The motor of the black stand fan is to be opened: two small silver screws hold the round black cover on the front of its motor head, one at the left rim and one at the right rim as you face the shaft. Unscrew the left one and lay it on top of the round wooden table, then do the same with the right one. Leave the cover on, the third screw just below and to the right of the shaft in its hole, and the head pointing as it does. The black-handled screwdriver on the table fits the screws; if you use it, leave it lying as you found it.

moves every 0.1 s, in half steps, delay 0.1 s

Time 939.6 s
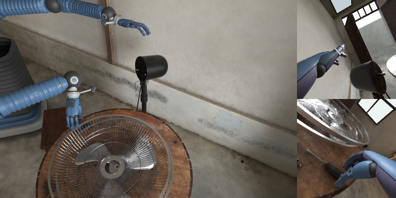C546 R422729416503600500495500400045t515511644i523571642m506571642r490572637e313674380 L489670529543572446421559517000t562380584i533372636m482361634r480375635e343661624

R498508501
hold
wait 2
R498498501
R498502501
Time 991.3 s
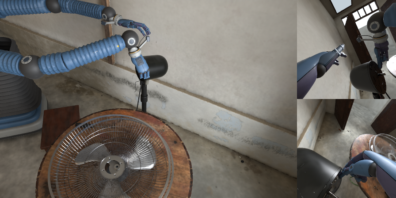C546 R506693478506592540548532418000t517536644i515559642m506534581r491531571e371661448 L489670529543572446421559517000t562380584i533372636m482361634r480375635e343661624

R496496502
hold
hold
hold
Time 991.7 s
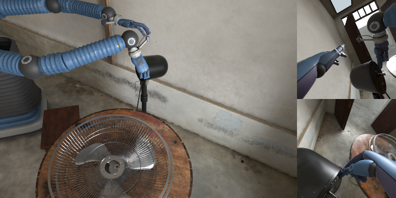C546 R506693478506592540548532418000t517536644i515559642m506534581r491531571e371661448 L489670529543572446421559517000t562380584i533372636m482361634r480375635e343661624

hold
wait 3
R496494502
hold
hold
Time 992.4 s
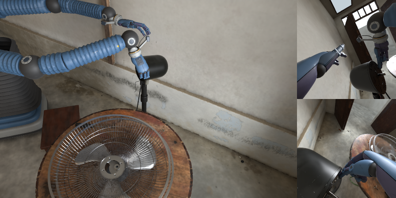C546 R505693478506592540548532418000t517537644i515559642m506534581r491531571e371661448 L489670529543572446421559517000t562380584i533372636m482361634r480375635e343661624

R497492503
hold
hold
R494494502
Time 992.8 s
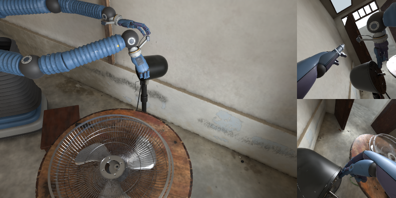C546 R506693479506592540548532418000t517537644i515559642m506534581r491531571e371660449 L489670529543572446421559517000t562380584i533372636m482361634r480375635e343661624

hold
Rt500503500
hold
hold
